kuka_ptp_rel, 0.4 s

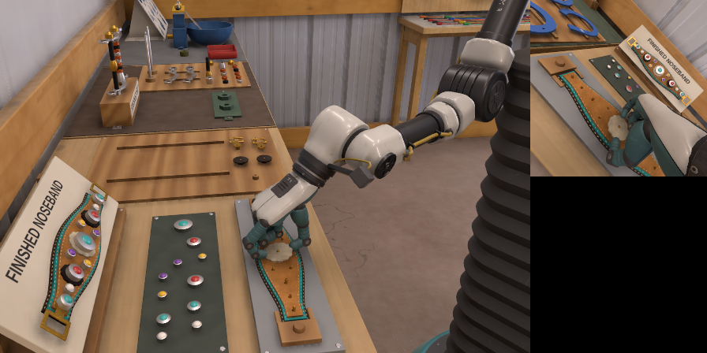R joints 27 -3 63 -17 -53 23, 604 -235 11, 3 -1 -100, 96 -29 3, 25, tips 16 20 106, 17 74 108, 6 45 63, -10 42 56, -22 41 51. Torso joints 435. Base. Camera 1049 259 498, -58 -68 -46, -76 65 0

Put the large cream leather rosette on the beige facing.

GRIP(30.1)
SET_thumb({thumb_x -1.4, thumb_y -5.7, thumb_z 1.4})
SET_index({index_x -0.5, index_y 8.9, index_z 1.1})
